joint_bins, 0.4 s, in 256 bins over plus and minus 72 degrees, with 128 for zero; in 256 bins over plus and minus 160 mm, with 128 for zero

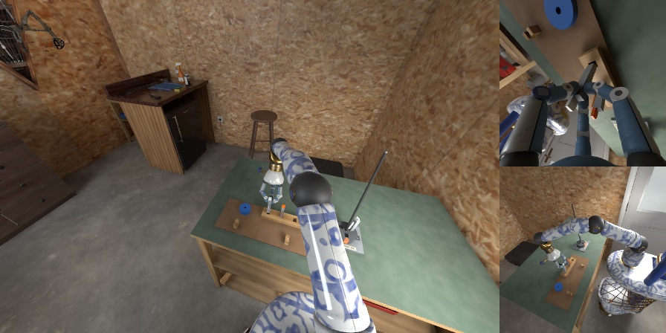R joints -27 54 -5 56 12 91 81, 521 253 944, -38 -1 -93, 47 -86 -18, 10, tips 0 -14 146, 9 5 145, -12 8 146. Torso joints 523. Base. Camera 21 179 1558, 72 25 -64, 33 -94 0

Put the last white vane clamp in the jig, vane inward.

128 127 128 126 128 132 129 0 128 128 128 128 128 128 128 127 128 128 128 128 128
